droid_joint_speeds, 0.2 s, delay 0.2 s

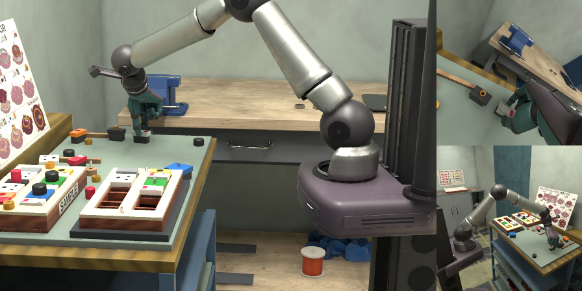R joints 35 43 4 73 -45 65 102, 495 -410 50, 0 0 -100, -40 -92 0, 10, tips 15 29 125, 15 65 126, 6 43 75, -10 40 66, -22 39 60. Torso joints 624. Base. Camera 509 1387 547, -12 -95 -29, -99 12 0

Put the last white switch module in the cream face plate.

[-0.01, -0.07, 0.02, 0.07, -0.02, -0.03, -0.04, 1.00, 0.001, 0.019, -0.003, 0.000, -0.012, -0.002, 0.000, 0.001, -0.008, 0.000, 0.000, -0.006, 0.003, 0.000, -0.005, 0.000, 0.000, 0.000, 0.00]
